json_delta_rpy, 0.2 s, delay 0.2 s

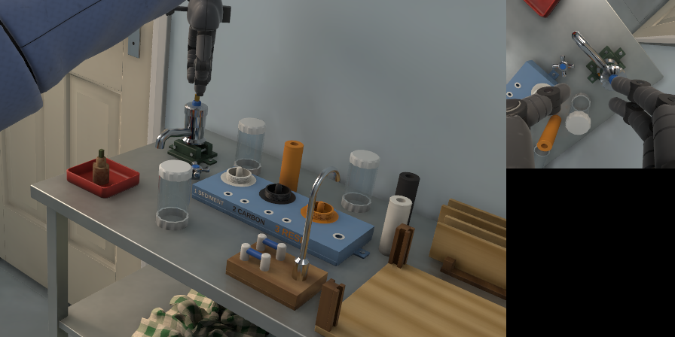R 861 -11 1007, 1 0 -100, 75 66 1, 51, tips 0 -38 177, 15 36 178, -15 36 178. Camera -181 -831 1425, 77 49 -42, 58 -81 11

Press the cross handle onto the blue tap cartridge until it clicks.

{"arm": {"position": {"x": -12.2, "y": -10.1, "z": -14.3}, "rotation": {"roll": 0.0, "pitch": -0.2, "yaw": 21.8}}}
